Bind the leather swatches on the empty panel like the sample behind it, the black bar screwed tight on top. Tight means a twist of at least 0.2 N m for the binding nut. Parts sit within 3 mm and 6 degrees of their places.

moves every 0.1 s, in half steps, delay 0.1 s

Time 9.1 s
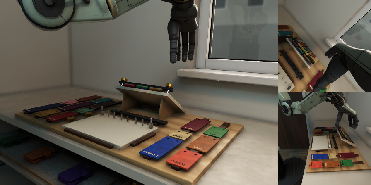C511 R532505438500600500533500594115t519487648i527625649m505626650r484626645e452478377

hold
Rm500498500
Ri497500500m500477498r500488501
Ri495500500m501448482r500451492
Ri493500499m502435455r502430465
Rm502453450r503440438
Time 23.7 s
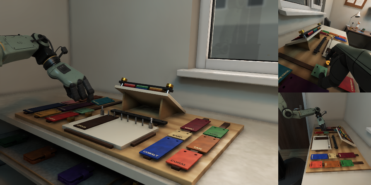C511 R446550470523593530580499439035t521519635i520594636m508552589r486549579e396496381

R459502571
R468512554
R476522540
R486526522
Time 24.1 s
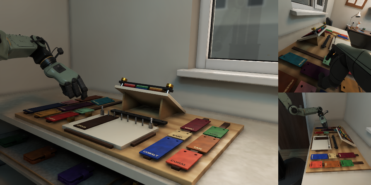C511 R437552485523593529580499440035t521519635i520594636m508552589r486549579e394490397

R493522507
R499516501
R500508500
hold
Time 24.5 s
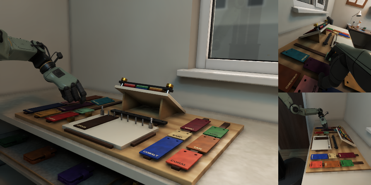C511 R436556487523593530580500440035t521519635i520594636m508552589r486549579e394488401

hold
hold
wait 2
R500514503
R503526505
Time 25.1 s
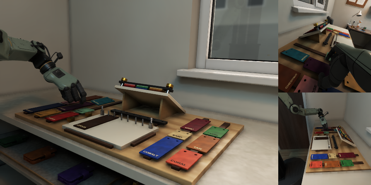C511 R436557487522593530580500440035t521519635i520594636m508552589r486549579e394488401

R502522504
R500514500
R500510500
R500506500
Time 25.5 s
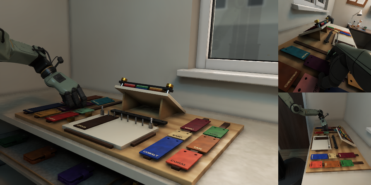C511 R436561487523593530580500440035t521519635i520594636m508552589r486549579e394487403

hold
hold
Rt501504494i501496494
Rt501505493i501495494
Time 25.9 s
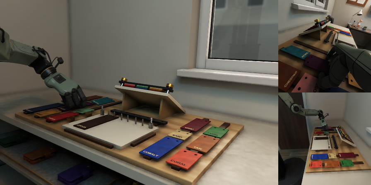C511 R436562487522593530580500440035t521519635i520594636m508552589r486549579e394487403

Ri501495495
Rt501503498i501496499
Rt500498503i500501500
Rt499501502i500498499m500500499r500500499
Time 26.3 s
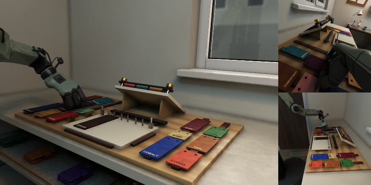C511 R436562487522593530580500440029t522523629i522589631m508552589r486549579e394487403

Rt499502501i500497499m500500496r500500496
Rt500504498i500496499
Rm500500496r500500496
Rm500500496r500500497
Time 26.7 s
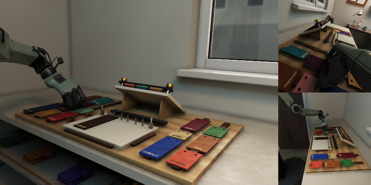C511 R436562487522593530580500440029t521523631i522589630m508553586r487549576e394487403

Rm500500496r500500497
Rm500500496r500501497
Rm500500496r500501497
R500496500
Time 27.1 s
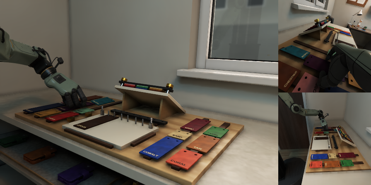C511 R436562487522593530580500440029t522523630i522589631m508553581r486549572e394487403

R500490500m500501498r500501498
R501478499500502500500
R503466497
R509458487
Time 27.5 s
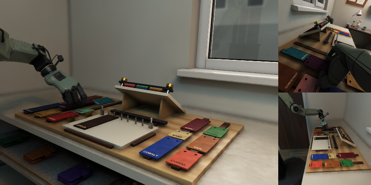C511 R436558487523593530579500439029t522523630i522589631m508553578r486550570e394487402

R522456469
R538464451
R554482433
R562496424
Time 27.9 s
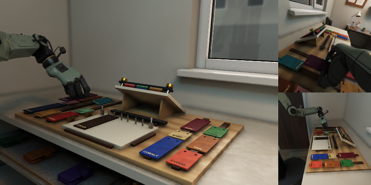C511 R442550479522593530579500439029t522523630i522589631m508554578r486551570e396491394

R563500422
R562500421
R560502420
R562502421
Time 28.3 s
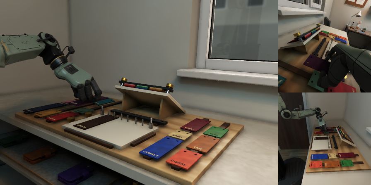C511 R456550462522593530580501439029t522523630i522589631m508554578r486551570e398497378

R560500423500500497500
R560500423
R560500423
R560500423500500500500
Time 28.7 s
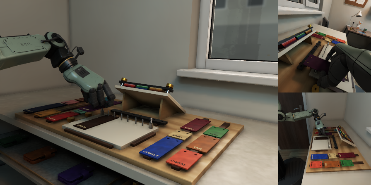C511 R470550444522593530580500440029t522523630i522589631m508554578r486551570e397499364

R560500423
R559500424
R554500430
R546500442
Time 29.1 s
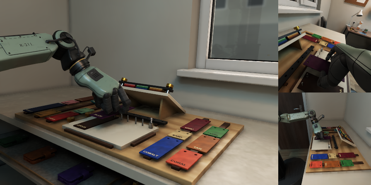C511 R483550427521593530580501440029t522523630i522589631m508554578r486551570e395500356

R538502451
R530500463
R521502473
R512502484
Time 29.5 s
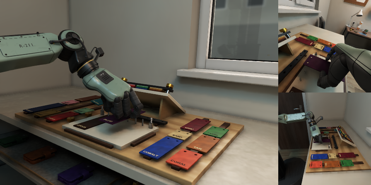C511 R491550418522593530580501440029t522523630i522589631m508554578r486551570e393500353

R507504493499500499500
R503502497
hold
R500500500
hold
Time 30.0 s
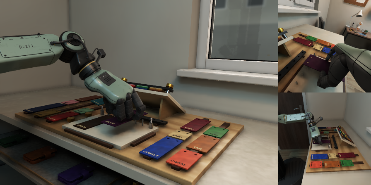C511 R492551416522593530580500440029t522523630i522589631m508554578r486551570e392500352

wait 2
R501508501499502499500
R500518503
R499518501
R500514500i501495498
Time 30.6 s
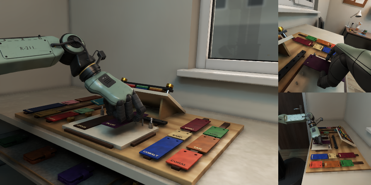C511 R492553416523593529580499439029t522523630i522589631m508554578r486551570e393500353

R501512499
R501512499
R499512499
R499512499
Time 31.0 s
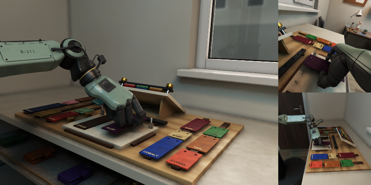C511 R492556416523593529580499439029t522523630i522589630m508554578r486551570e393500353

R500512500
R500512500
R500512500
R500512500
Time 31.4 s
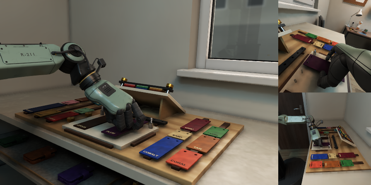C511 R492558416523593529580499439029t522523630i522589630m508554578r486551570e393500353

R500508500
hold
hold
R500496500t500502500i500497499
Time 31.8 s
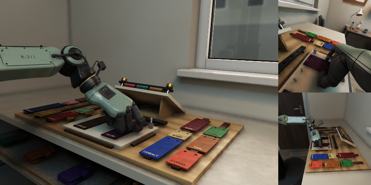C511 R492560416523593529580499439029t522523630i522589630m508554578r486551570e393500353

R500494500t500501500i500499500
Rt500500501i500501500
R500498500t499499501
Rt498499503i500502501
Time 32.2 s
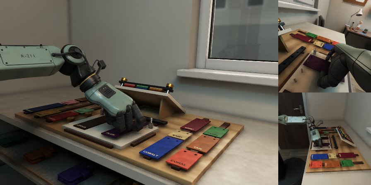C511 R492559416523593529580499439029t521523631i522589630m508554578r486551570e393500353

Rt499498503i499503504m500499504r500499503
R500498500t500499501m500499507r500499506
R499490501t499498502i499503505m500499508r500499507
R496478502t499498502m500500507r500499506
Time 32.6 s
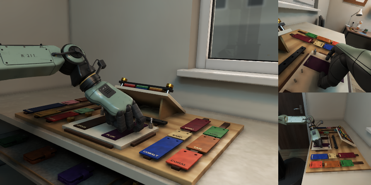C511 R492559416523593529580499439032t520521633i521593634m508552583r487549574e393500353

R490466505r500499504
R480458514
R459466531t501499500m500500501
R442482545m500500501r500500501
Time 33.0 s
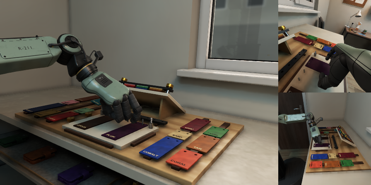C511 R489551418523593529579499439035t519519635i521594637m508552589r487548579e392500352

R427494556
R420498560
R416500562
R416502562
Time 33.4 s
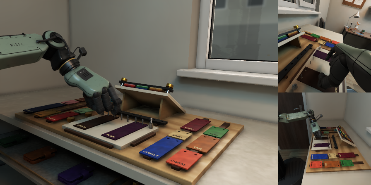C511 R472550430524593529579498439036t520518635i521594637m508552589r487548580e393500352

R416502562
R417502563
R417502563
R416500562
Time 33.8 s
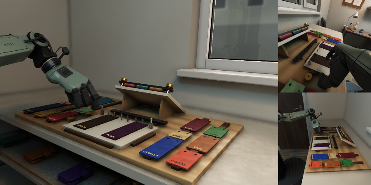C511 R454550444524593529579498439036t520518635i521594637m508552589r487548580e394500358

R416500562
R416500562
R416502562
R416502562
